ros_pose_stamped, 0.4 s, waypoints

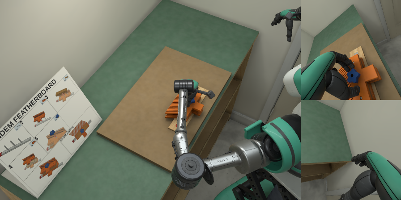R 477 -265 1088, -1 0 -100, 98 -18 -1, 96, tips 15 -12 123, 21 106 124, 4 106 125, -13 107 122, -28 104 102. L 451 243 957, 0 2 -100, -62 79 1, 45, tips 15 -17 124, 24 -78 126, 6 -77 126, -10 -40 66, -22 -40 58. Base. Camera -221 853 2109, 52 -32 -79, -52 -85 0
right_pose: {position: {x: 0.4768, y: -0.2655, z: 1.0880}, orientation: {x: -0.770, y: -0.639, z: 0.001, w: 0.003}}
right_gripper: {position: 0.0960}
right_thumb: {thumb_x: 0.0149, thumb_y: -0.0120, thumb_z: 0.1231}
right_index: {index_x: 0.0211, index_y: 0.1057, index_z: 0.1242}
right_middle: {middle_x: 0.0040, middle_y: 0.1063, middle_z: 0.1253}
right_ring: {ring_x: -0.0125, ring_y: 0.1067, ring_z: 0.1216}
right_little: {little_x: -0.0281, little_y: 0.1044, little_z: 0.1022}
left_pose: {position: {x: 0.4509, y: 0.2425, z: 0.9574}, orientation: {x: -0.327, y: 0.945, z: 0.007, w: 0.003}}
left_gripper: {position: 0.0454}
left_thumb: {thumb_x: 0.0149, thumb_y: -0.0170, thumb_z: 0.1243}
left_index: {index_x: 0.0242, index_y: -0.0775, index_z: 0.1258}
left_middle: {middle_x: 0.0057, middle_y: -0.0772, middle_z: 0.1257}
left_ring: {ring_x: -0.0099, ring_y: -0.0400, ring_z: 0.0659}
left_little: {little_x: -0.0219, little_y: -0.0397, little_z: 0.0583}
base: {forward: 0.0000, left: 0.0000, turn_left: 0.000}

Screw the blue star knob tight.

right_pose: {position: {x: 0.4772, y: -0.2657, z: 1.0877}, orientation: {x: -0.770, y: -0.638, z: 0.001, w: 0.003}}
left_pose: {position: {x: 0.4506, y: 0.2423, z: 0.9573}, orientation: {x: -0.677, y: 0.736, z: 0.001, w: 0.001}}
left_gripper: {position: 0.0450}
left_thumb: {thumb_x: 0.0150, thumb_y: -0.0171, thumb_z: 0.1243}
left_index: {index_x: 0.0232, index_y: -0.0765, index_z: 0.1258}
left_middle: {middle_x: 0.0056, middle_y: -0.0781, middle_z: 0.1256}
left_ring: {ring_x: -0.0099, ring_y: -0.0400, ring_z: 0.0665}
left_little: {little_x: -0.0209, little_y: -0.0388, little_z: 0.0597}
